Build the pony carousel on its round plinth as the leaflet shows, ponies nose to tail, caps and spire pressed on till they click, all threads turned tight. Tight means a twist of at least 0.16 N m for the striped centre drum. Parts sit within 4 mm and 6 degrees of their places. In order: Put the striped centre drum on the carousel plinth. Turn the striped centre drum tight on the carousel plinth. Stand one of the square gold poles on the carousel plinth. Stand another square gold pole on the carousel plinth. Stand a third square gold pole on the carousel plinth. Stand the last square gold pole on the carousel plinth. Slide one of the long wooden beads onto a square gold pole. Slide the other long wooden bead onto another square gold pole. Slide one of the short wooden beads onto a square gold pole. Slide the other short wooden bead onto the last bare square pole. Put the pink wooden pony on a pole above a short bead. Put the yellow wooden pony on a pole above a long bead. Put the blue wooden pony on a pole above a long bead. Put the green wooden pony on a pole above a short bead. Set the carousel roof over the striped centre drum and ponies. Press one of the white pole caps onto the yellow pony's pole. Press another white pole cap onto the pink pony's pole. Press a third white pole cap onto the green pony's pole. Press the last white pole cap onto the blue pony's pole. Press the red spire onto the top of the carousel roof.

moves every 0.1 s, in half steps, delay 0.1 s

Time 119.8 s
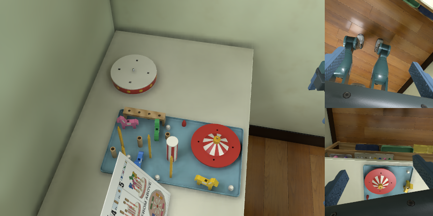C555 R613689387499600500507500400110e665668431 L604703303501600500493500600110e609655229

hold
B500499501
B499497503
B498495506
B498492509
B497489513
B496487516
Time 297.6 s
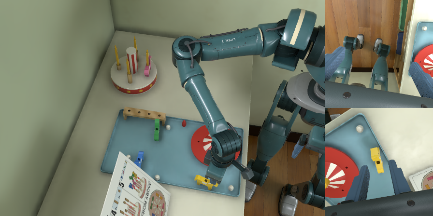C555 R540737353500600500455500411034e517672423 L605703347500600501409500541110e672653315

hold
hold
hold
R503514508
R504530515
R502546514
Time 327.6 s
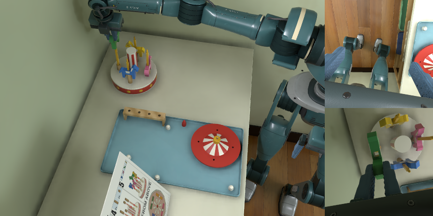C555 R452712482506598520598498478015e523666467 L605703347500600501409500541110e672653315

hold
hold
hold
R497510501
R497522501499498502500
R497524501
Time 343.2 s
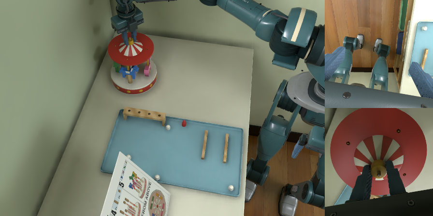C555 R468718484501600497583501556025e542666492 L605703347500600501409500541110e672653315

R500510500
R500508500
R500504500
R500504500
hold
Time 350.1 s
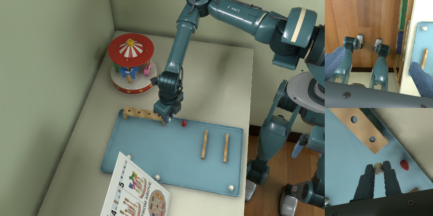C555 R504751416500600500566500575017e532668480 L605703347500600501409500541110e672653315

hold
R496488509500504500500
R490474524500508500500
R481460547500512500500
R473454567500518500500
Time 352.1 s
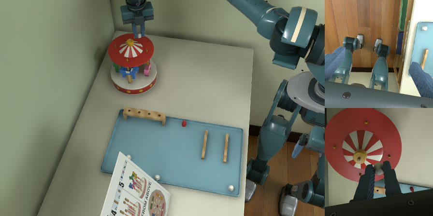C555 R477709484501600499598500521017e550662498 L605703347500600501409500541110e672653315

R484508541502510501500
R484522546502512501500
R482538549500514500500
R486544538500510500500
R492538521502504501500
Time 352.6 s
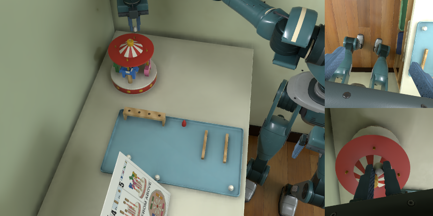C555 R472713497501600498600499509017e547664496 L605703347500600501409500541110e672653315

R497522510502502501500
hold
hold
hold
R500502500
R500506500
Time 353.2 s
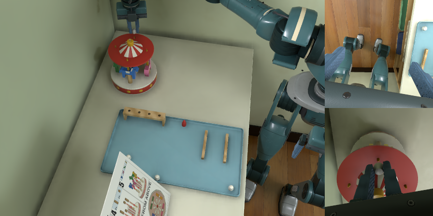C555 R471719499501600499600499507017e546665495 L605703347500600501409500541110e672653315

R498510499
R497512501
R499510502
R500510500
R500510500
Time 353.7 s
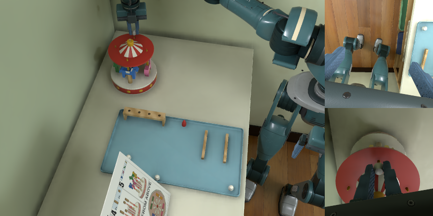C555 R471721500501600499600499507017e545666495 L605703347500600501409500541110e672653315

R500512500
R500510500
R498510499
R500510500
R500512500
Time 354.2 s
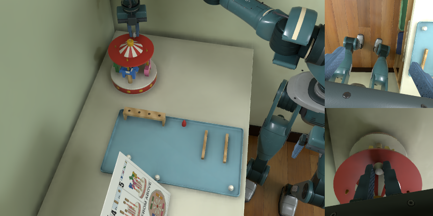C555 R471724500501600499600499507017e545667495 L605703347500600501409500541110e672653315

R500510500e500510500
R500510500e504512500
R501510498
R500514500500500500500
R499518502
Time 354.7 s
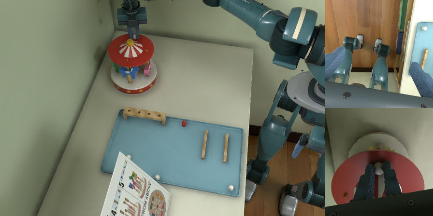C555 R471726499500600499600500507017e545669495 L605703346500600501409500541110e672653315

R499522502
R499524502
R497504501
R499500502
R499500502
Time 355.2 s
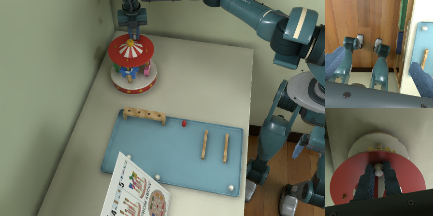C555 R471727499500600499600500507017e545669495 L605703346500600501409500541110e672653315

hold
hold
hold
R500500500500500500514
hold
hold
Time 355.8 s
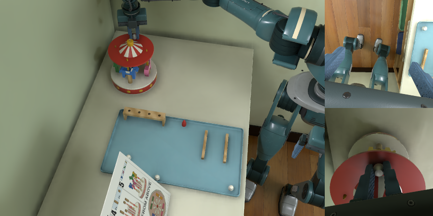C555 R471727499500600498600500507019e545669495 L605703347500600501409500541110e672653315

hold
hold
R500484500
R501464498
R500442487
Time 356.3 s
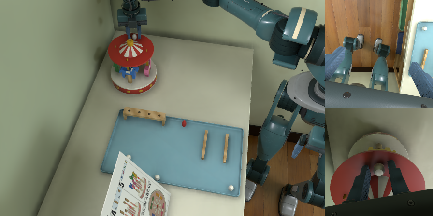C555 R470726499500600498600500507031e545668495 L605703347500600501409500541110e672653315

R497426470500498500504
R497432456
R497450452500498500505e494490495
R497474452500498500500
R498490454500496500500
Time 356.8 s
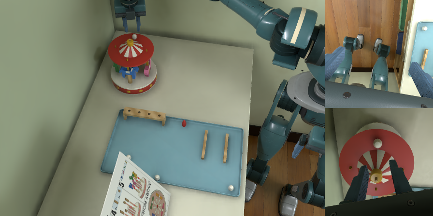C555 R470710492500600499600500508036e545663494 L605703347500600501409500541110e672653315

R498500454
R498502450500498500500
R496512431500496500500
R495528415500494500500
R495540402498494499500e478512480
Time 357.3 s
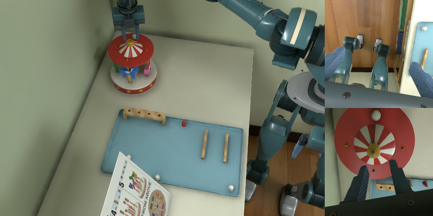C555 R470709477500600499599500511036e543662493 L605703347500600501409500541110e672653315

R495546393498494499500e470518474
R494548386500492500500
R496550382500492500500
R497552385500492500500
R496548386499492502500
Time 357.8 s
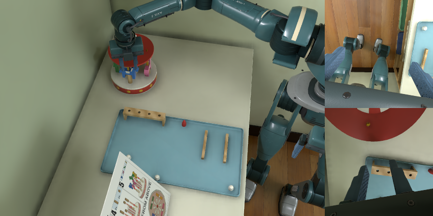C555 R469721448501600500598499518036e535665484 L605703347500600501409500541110e672653315

R495548388499492502500
R495548384500492500500
R494548386500494500500
R496548386499494502500
R496550386499492502500
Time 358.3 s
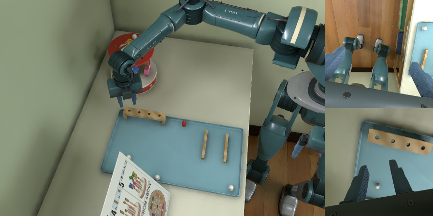C555 R468734418500600500597500524036e523666466 L605703347500600501409500541110e672653315

R496548386500492500500
R494544394500494500500
R496538409499494502500
R498536437
R498534463
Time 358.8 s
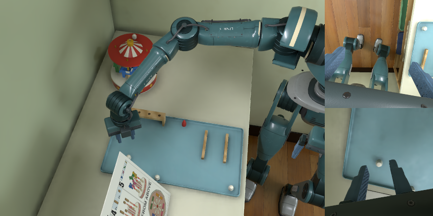C555 R467746389500600500595500530036e517672442 L605703346500600501409500541110e672653315

R497524487500498500500
R500510496
hold
hold
R500516500
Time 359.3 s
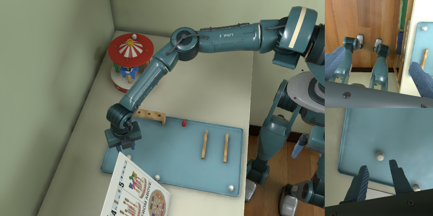C555 R467751384500600500595500532036e517675436 L605703347500600501409500541110e672653315

R503532499
R504546497
R504550497
R504546497
R502538501
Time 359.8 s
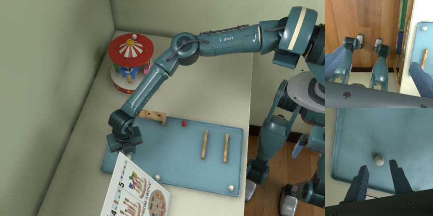C555 R467760383500600500595500532036e517678433 L605703347500600501409500541110e672653315

R500528500e502506487
R500520500
R500510500
hold
R500500500
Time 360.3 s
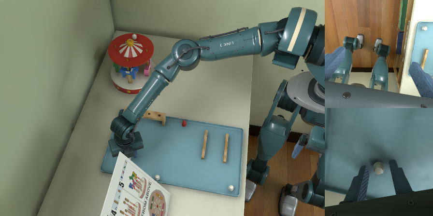C555 R468767383500600500595500531036e518681430 L605703347500600501409500541110e672653315

R500500500500500500464
hold
R500500500
hold
hold
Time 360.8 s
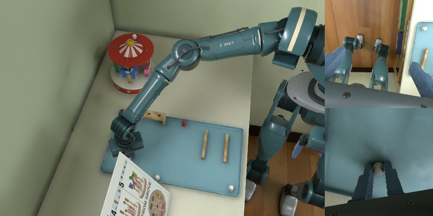C555 R468767383500600500595500531018e518681430 L605703347500600501409500541110e672653315

hold
R501498498
R501488498
R500474500
R499460502
R500452500
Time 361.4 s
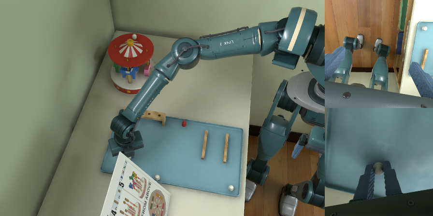C555 R468764383500600500595500531017e517679431 L605703347500600501409500541110e672653315

R498454499
R498466499
R500482500
hold
hold
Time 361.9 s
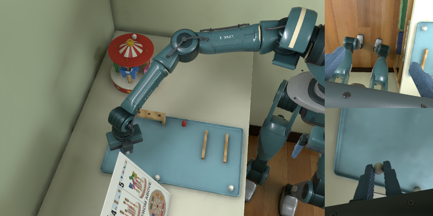C555 R467754383500600500595500532017e517675435 L605703347500600501409500541110e672653315

hold
R503490513500496500500
R506476528500490500500
R508466555500478500500
R514460580500468500500
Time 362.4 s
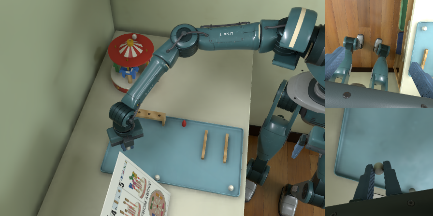C555 R468751387500600500593500537017e517674439 L605703347500600501409500541110e672653315

R517454600500462500500
R519448610500458500500
R519448614501456498500
R519450614501456498500
R518450612501456498500
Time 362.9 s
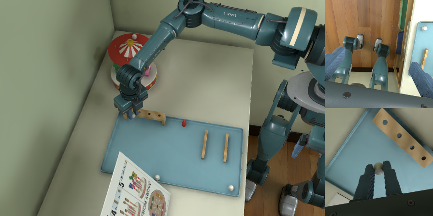C555 R473738416498600500573501568017e523667466 L605703347500600501409500541110e672653315

R518448612500456500500e556492586
R519448614500456500500e559498579
R520448613500456500500e563498571
R520450613501454498500
R519454614501454498500
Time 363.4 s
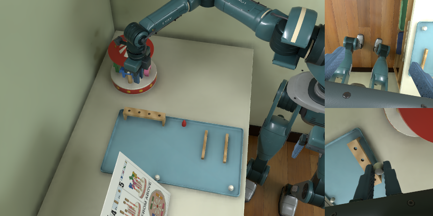C555 R478725446497600498539503592017e539664489 L605703347500600501409500541110e672653315

R519462619500454500500
R520468617500454500500e560494541
R518476603500460500500e549500531
R512484580500468500500e532506520
R508500551502480501500
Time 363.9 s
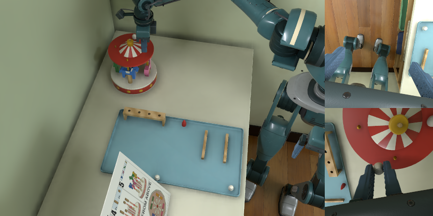C555 R483716475498600496501504600017e554663501 L605703347500600501409500541110e672654315

R505516527503488499500
R502514510
hold
hold
R500500500
R500502500
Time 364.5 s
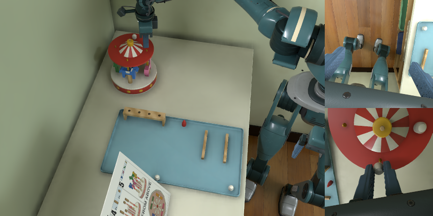C555 R483718481498600497493503600017e557663502 L605703347500600501409500541110e672653315

R500506500
R502508501
R501510503
R501512503
R500512500
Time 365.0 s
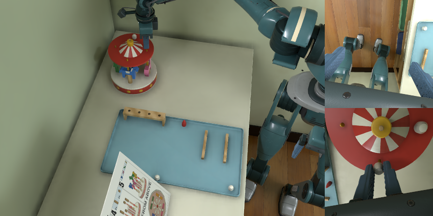C555 R484720481498600497493503600017e557663503 L605703347500600501409500541110e672653315

R500510500
R500510500
R500510500
R500512500
R500512500
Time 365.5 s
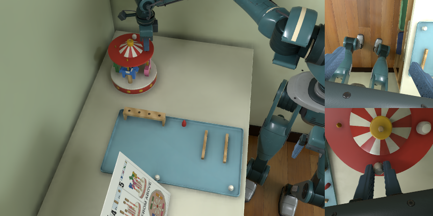C555 R484723481498600497493503600017e557664503 L605703347500600501409500541110e672653315

R500510500
R500510500
R500512500
R500512500
R500510500
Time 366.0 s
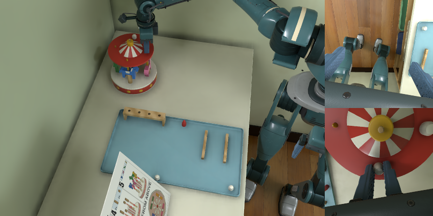C555 R483726481498600497493503600017e557665502 L605703347500600501409500541110e672653315

R502514501
R500518500
R501522503
R499526502
R499526502
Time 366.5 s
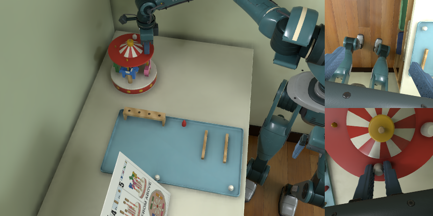C555 R484727481497600497493503600018e557665502 L605703346500600501409500541110e672653315

R499502502
R499502502
hold
hold
hold
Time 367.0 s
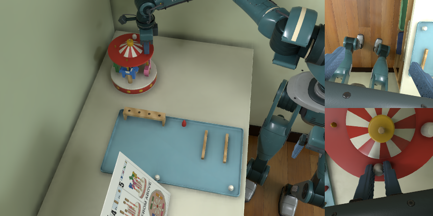C555 R483727481498600497493502600017e557665502 L605703347500600501409500541110e672653315

hold
R500502500
hold
hold
hold
R500500500
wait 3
R500500500500500500513
hold
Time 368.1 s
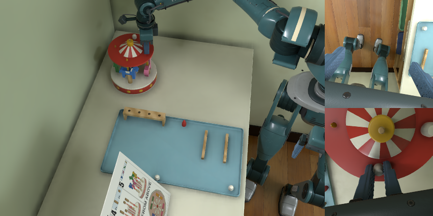C555 R483727481498600497493502600017e557664502 L605703347500600501409500541110e672653315

hold
hold
hold
R500486500
R500464500
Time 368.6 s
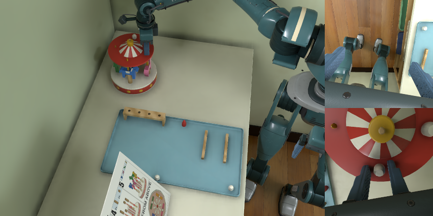C555 R483727481498600497493502600030e557664502 L605703347500600501409500541110e672653315

R504454491500498500500
R506456479500492500497
R512476454500482500500
R520500427500472500500e495504497
R527516402499462502500e487510494
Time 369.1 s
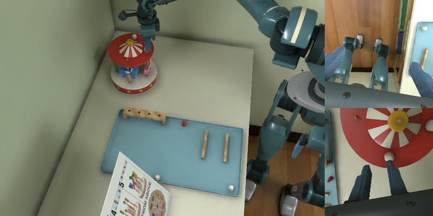C555 R486718474498600497484502599027e557661502 L605703347500600501409500541110e672653315

R533524385499454502500e480512490
R535528376500450500500
R535530375497450501500
R537532376497452501500
R537530376497452501500e448508461
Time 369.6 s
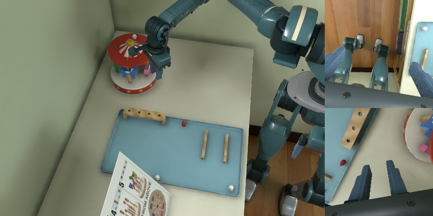C555 R495724443497600496444502583027e551663499 L605703347501600501409500541110e672652315

R537530376497450501500e440512450
R541528377497450501500e440514446
R550526382497450501500
R561528387497450501500
R569528392497450501500
